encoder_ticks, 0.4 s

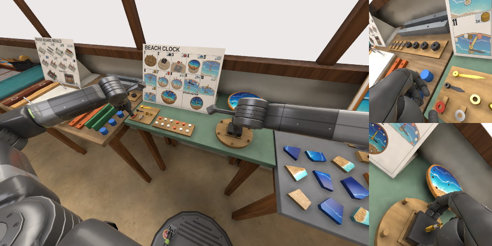R joints 105 21 -100 106 -129 82 -90, 539 -21 830, 7 -6 -100, 100 1 7, 50, tips 15 12 124, 24 77 125, 6 77 125, -10 43 56, -22 42 51. L joints 88 81 -81 112 50 -86 89, 471 483 825, 0 0 -100, -57 -82 0, 14, tips 17 -26 106, 18 -68 108, 6 -43 74, -10 -40 66, -21 -40 59. Torso joints 174. Base. Camera 160 34 1251, 59 29 -76, 37 -93 -6
3245,2285,907,3256,578,2981,1020,50,15,12,124,24,77,125,6,77,125,-10,43,56,-22,42,51,3054,2972,1123,3328,2620,1066,3056,14,17,-26,106,18,-68,108,6,-43,74,-10,-40,66,-21,-40,59,174,0,0,2048

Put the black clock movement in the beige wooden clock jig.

3244,2278,907,3260,577,2987,1029,36,16,40,119,23,63,123,6,64,121,-10,43,56,-22,42,51,3054,2972,1123,3328,2620,1066,3056,15,17,-26,106,18,-68,108,6,-44,74,-10,-40,66,-21,-40,59,174,0,0,2048
